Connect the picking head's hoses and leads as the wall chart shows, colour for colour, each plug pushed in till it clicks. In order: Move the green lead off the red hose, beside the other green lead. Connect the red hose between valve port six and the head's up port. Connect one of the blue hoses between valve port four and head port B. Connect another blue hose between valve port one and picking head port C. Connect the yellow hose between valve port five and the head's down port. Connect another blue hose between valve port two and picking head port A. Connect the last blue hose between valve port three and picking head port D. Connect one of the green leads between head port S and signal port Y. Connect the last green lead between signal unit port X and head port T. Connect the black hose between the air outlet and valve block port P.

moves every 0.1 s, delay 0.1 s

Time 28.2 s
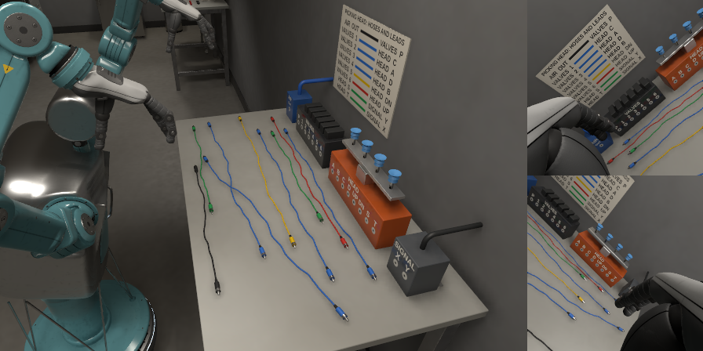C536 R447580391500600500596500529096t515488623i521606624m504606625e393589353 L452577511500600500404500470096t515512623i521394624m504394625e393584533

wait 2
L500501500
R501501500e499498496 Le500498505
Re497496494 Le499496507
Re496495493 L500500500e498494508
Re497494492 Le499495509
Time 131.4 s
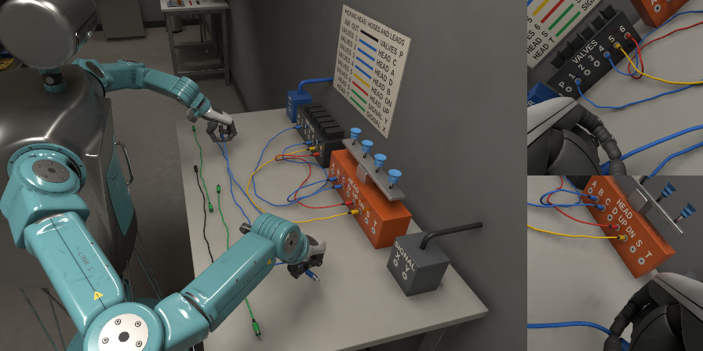C536 R528661385500600500579500562000t517538606i519553608m507545563e461612316 L471661523500600500406500465000t517462606i520447608m507455563e390616560

B547538501
B543534501
B538529500
B530524500
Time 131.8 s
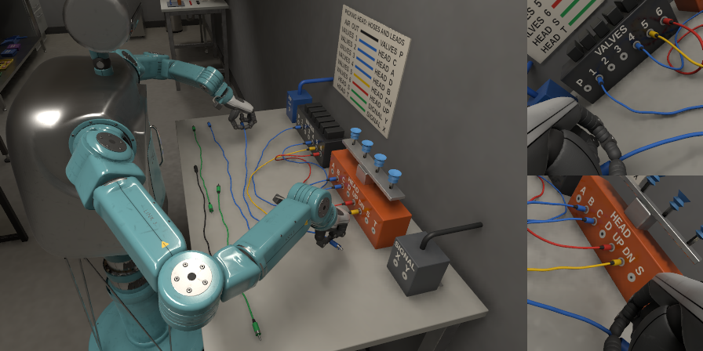C536 R545661407500600500578500562000t517538606i519553608m507545563e478612338 L487661544500600500406499465000t517462606i520447608m507455563e406616581

B520517500
B510508500
hold
hold
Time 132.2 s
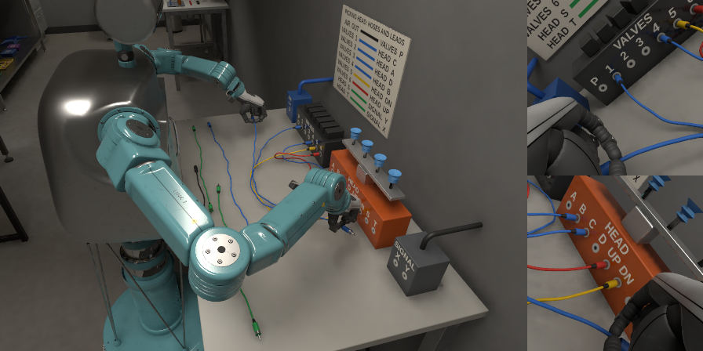C536 R552661417500600500578500562000t517538606i519553608m507545563e485612348 L495661554500600499406499465000t517462606i520447608m507455563e414616591

hold
hold
hold
hold
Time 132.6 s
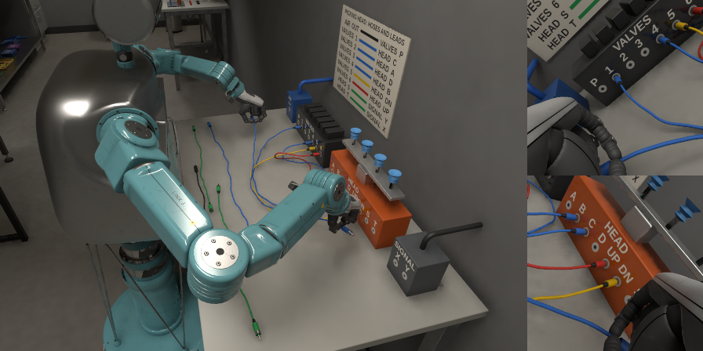C536 R552661416500600500578500562000t517538606i519553608m507545563e485612347 L494661554500600500406500465000t517462606i520447608m507455563e414616591

R498500509500495500500 L504500498500507499500
R495499520501491500500 L508500496500514499500
R494499526501488500500 L511499495499518499500
R494500526501487499500 L511499494499519499500
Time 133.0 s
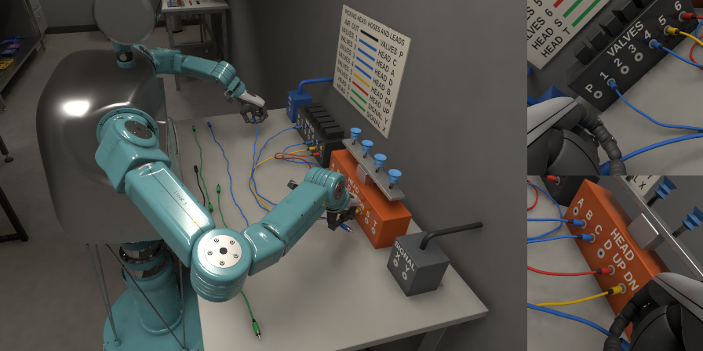C536 R551661420500600501574500567000t517538606i519553608m507545563e486613349 L496661553500600500403500474000t517462606i520447608m507455563e413615591

R494500526501487499500 L512499494499519499500
R494500527501488500500 L512500494499519499500
R495500527502488500500 L512500495499519498500
R495500527502487500500 L512500495499519498500
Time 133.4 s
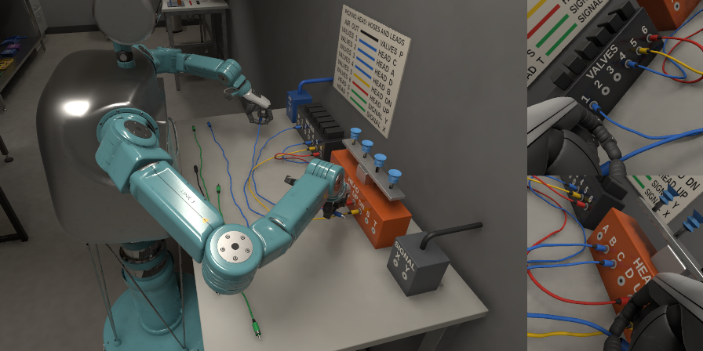C536 R549661431500600502561498579000t517538606i519553608m507545563e491616354 L501661550501600498400501502000t517462606i520447608m507455563e415615591

R495500527501487500500 L512500494499519499500
R494500527501487499500 L512500494499519499500t501493497i501507496
R495500526501487499500 L512501494499519499500t501492496i501508495
R495500527501487500500 L513501494499519498500t501491495i501509494
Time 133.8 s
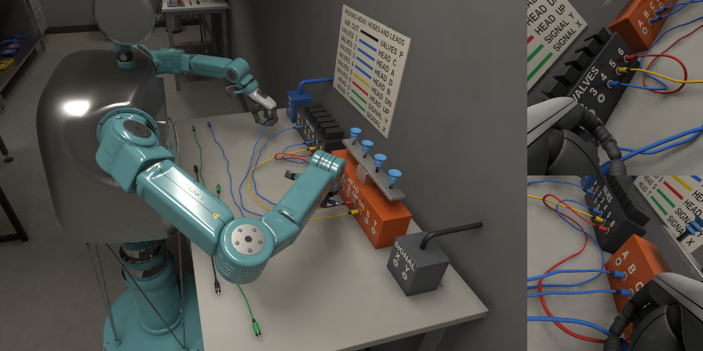C536 R546661443500600504545496589000t517538606i519553608m507545563e495618361 L506661548502600497404503529000t517462606i520447608m507455563e418616591

R496501527501488500500 L513501495499520498500t502490494i501511493
R496502527501488500500 L513501495499520499500t502488494i502512493
R495501527502487500500 L514501495500519499500t502488493i502512492
R496501527502487499500e510501522 L514501495500519499500
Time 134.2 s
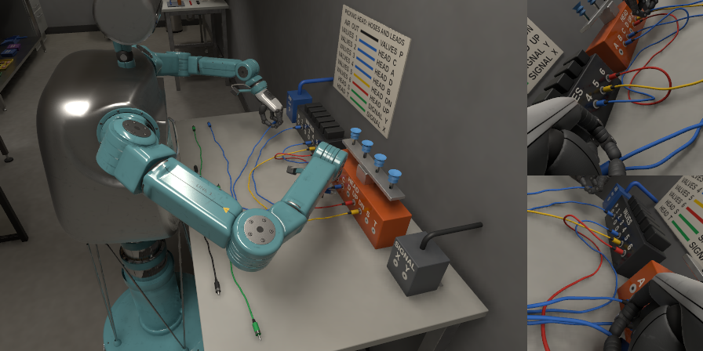C536 R544661454500600505528495596000t517538606i519553608m507545563e499620369 L512661546503600494416506555000t517462606i519447608m507455563e424618589

R497502527501488499500 L514502495499519499500i503512492
R498503527501488499500 L515502495499519498500
R498504528501487500500t501507497 L516504495500519498500
R500504528501487500500t501506497 L517504496500519499500
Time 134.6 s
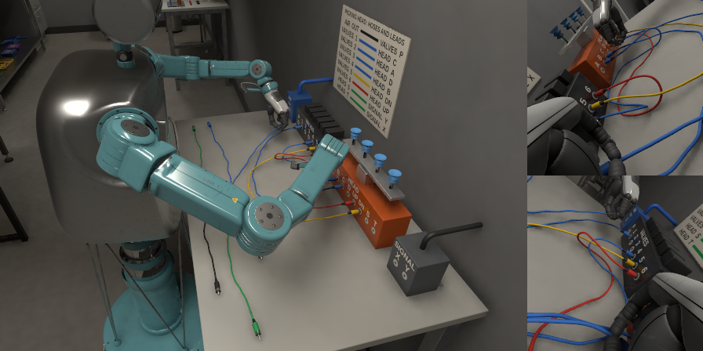C536 R543662466499600507510493599000t517538606i519553608m507545563e503621379 L518662543503600492435508575000t517462606i519447608m507455563e434621584

R502506528501488499500t501508496i501493495 L519507496500519499500
R504508526501489499500t501509496i502491495 L520508497500517499500
R507509520501492500500t501510495i502490494 L518509498500513499500
R508508513501495500500t502511494i503489493 L515509500500508499500
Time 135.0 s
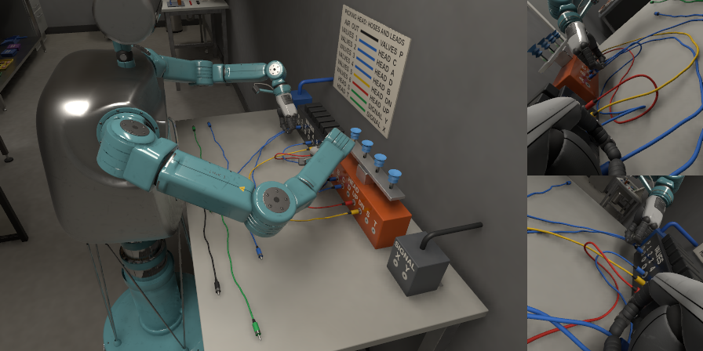C536 R543665477498600508492492599000t517538606i519553608m507545563e506622393 L525665542502600491457509590000t517462606i519447608m507455563e447623577

R505505506t502513493i503488492 L509506501
R502502502
Rt501510495i502491494 L500500500t502489494i503511493m500500499
Rt501506497i501494496 Lt501493497i501507496
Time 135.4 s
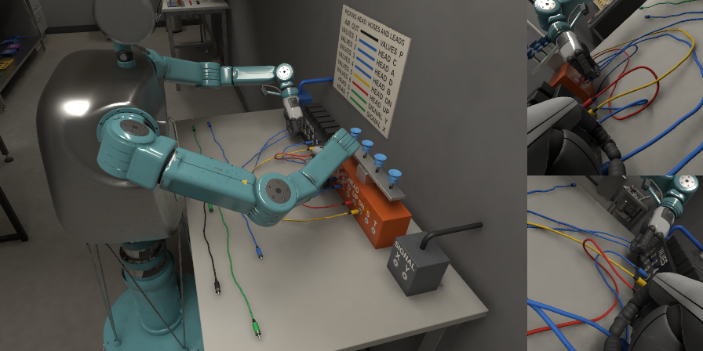C536 R545667481498600509487491599000t517538606i519552608m507545563e507622399 L530667542502600491464510593000t517462606i519447608m507455563e453623572

Lt501494498i501506497
hold
hold
Lt501494497
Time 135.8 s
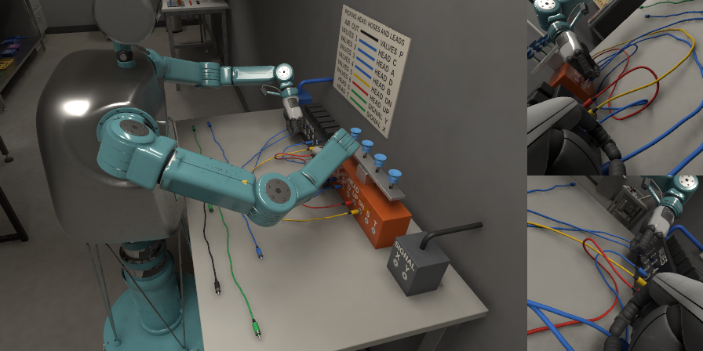C536 R545667481498600509487491599000t517538606i519553608m507545563e507623399 L530667542502600491463509593000t517462606i519447609m507455562e452623572

R500499499
hold
hold
hold
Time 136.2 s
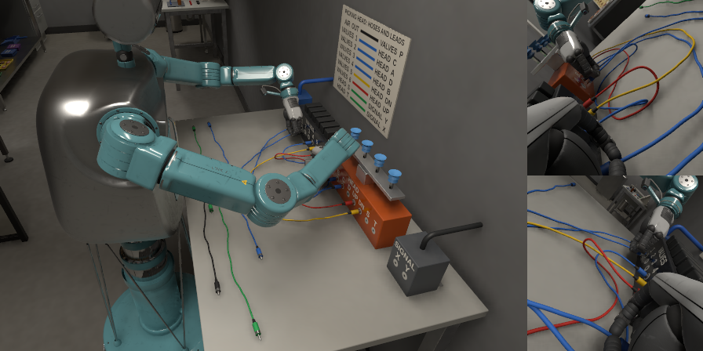C536 R545667480498600509487491599000t517538606i519553608m507545563e507622399 L530667542502600491463509593000t517462606i519447609m507455562e452623572

R500500501497499497500 L501502500502502501500
R500500501495499494500 L502503500504503503500
R500500502495499493500 L503503500504503503500
R500500501495499494500 L503503500504502503500
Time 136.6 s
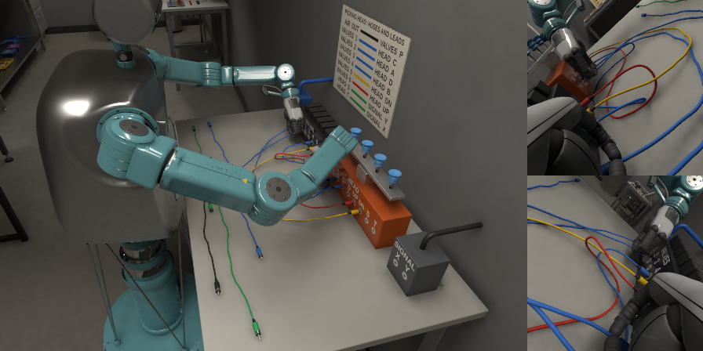C536 R546667481502600505486495599000t517538606i519553608m507545563e507622399 L530668542500600493465506594000t517462606i519447609m507455562e454622571

R501500501497499496500 L503502500503501502500
R503500501 L504501501
R504500501 L505501502
R504500501 L505500501
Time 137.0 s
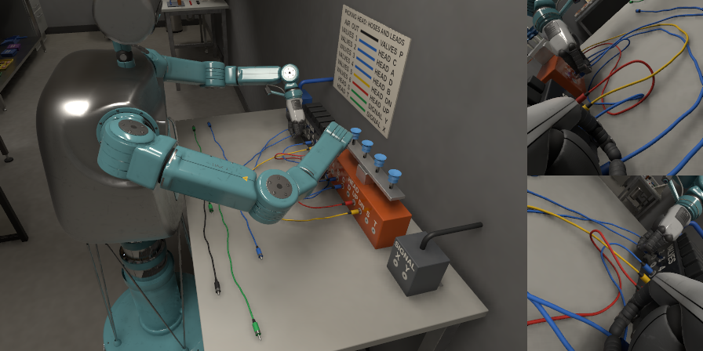C536 R546667481508600501485500599000t517538606i519553608m507545563e507621400 L531669542497600497467502594000t517462606i519447609m507455562e457621569

R504500501 L505499501t501492496i502508495
R504500502 L504499501t501491495i502509494
L503500502t501490494i502511493
R502500501 Lt501489493i501512492
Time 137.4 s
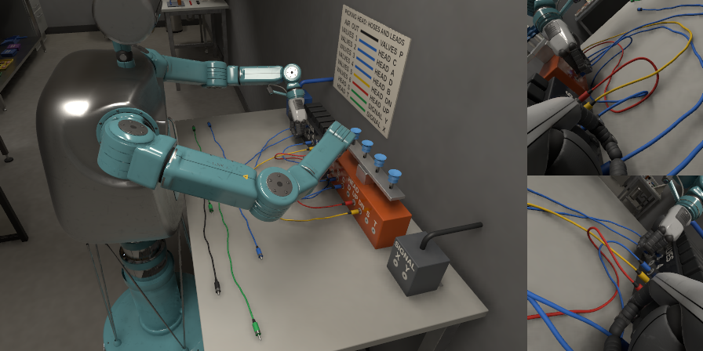C536 R548667481508600501485500599000t517538606i519553608m507545563e508620401 L533668542497600498467501594000t518461606i520447609m507455562e459620568

Lt501488493
Rt501507497i502493496 Lt501487492i502513491
Rt501508496i502491495
Rt501510495i502490494 L502499501
